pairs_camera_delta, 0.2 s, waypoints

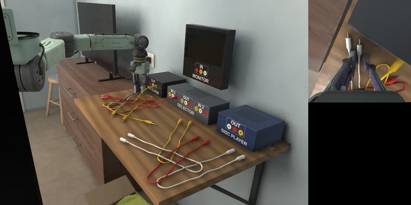R -73 -68 1309, -2 92 38, 88 19 -43, 20. Base. Camera 458, 2 -92 -38

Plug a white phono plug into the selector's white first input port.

position x=+0 y=+0 z=+0 grip=-2
